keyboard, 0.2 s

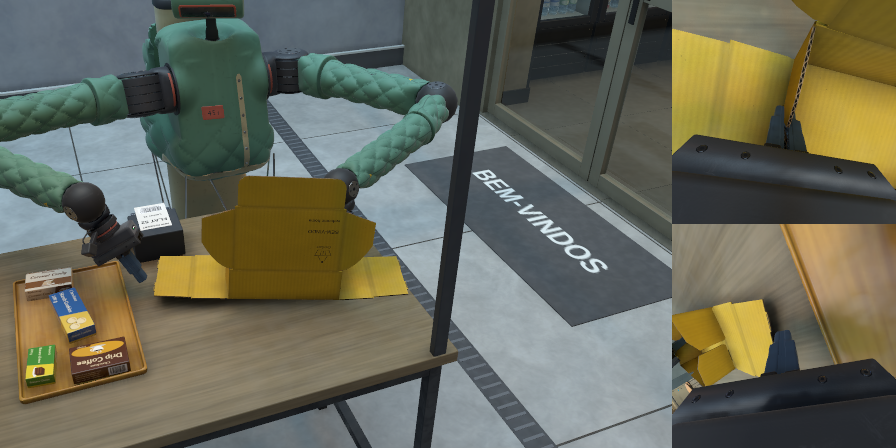R -422 984 1306, 50 86 -11, -86 49 -14, 0. L 20 1018 1372, -3 92 -39, -99 -8 -11, 3. Base. Camera 1036, 1 54 84, 100 -2 0

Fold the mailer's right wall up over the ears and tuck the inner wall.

R> d8 f3 L> d1 r3 j3 x3
